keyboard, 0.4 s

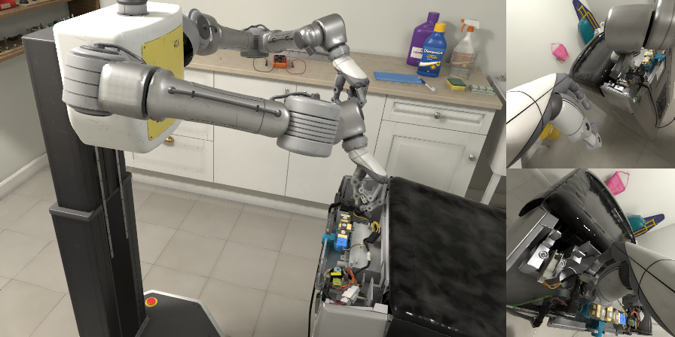R 311 638 910, -23 94 -24, 87 9 -49, 1, tips 18 45 131, 25 66 134, 6 59 132, -11 44 65. L 297 482 1171, 0 100 0, -71 0 70, 16, tips 16 -28 122, 17 -73 124, 7 -47 80, -11 -44 71. Base. Camera 700, 3 51 86, 100 -5 0

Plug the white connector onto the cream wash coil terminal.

R> f1 z7 thumb 0 -7 2 index 0 3 1 middle 0 2 1 ring 0 1 -1
